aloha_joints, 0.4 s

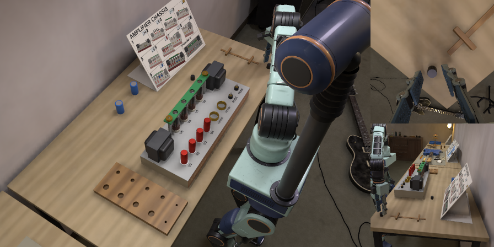R joints 69 67 -4 55 4 58 -132, 247 -621 861, 0 0 -100, 86 -52 0, 44. Torso joints 417. Base. Camera -76 718 2040, 32 -52 -79, -85 -52 0
[1.203, 1.173, -0.067, 0.963, 0.072, 1.013, -2.297, 0.32, 0.417, 0.000, 0.000, 0.000]

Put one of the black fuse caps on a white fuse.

[1.205, 1.199, -0.064, 0.957, 0.071, 0.990, -2.296, 0.32, 0.417, 0.000, 0.000, 0.000]
